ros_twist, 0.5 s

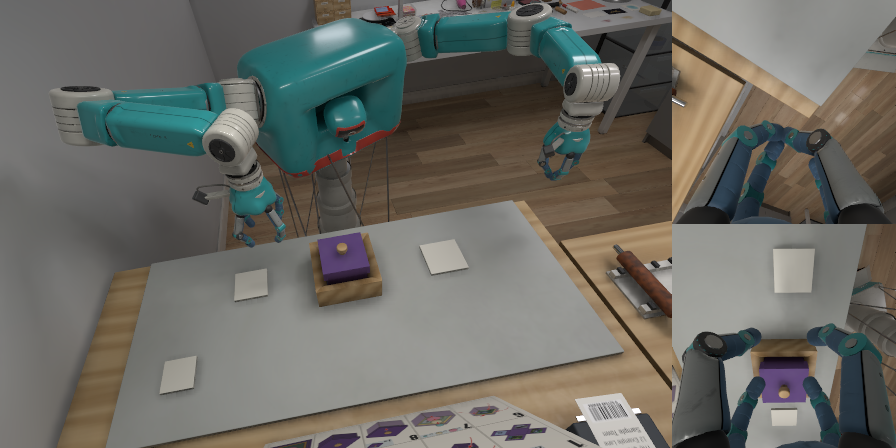R 353 -381 213, -1 1 -100, -32 95 1, 60, tips 0 -37 123, 37 0 123, 0 37 123, -36 0 123. L 577 238 161, 0 0 -100, -62 -79 0, 0, tips 0 5 123, 9 0 123, 0 -9 123, -46 0 123. Base. Camera 870 -512 729, -61 35 -72, 57 82 -9

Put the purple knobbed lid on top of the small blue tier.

finished: true
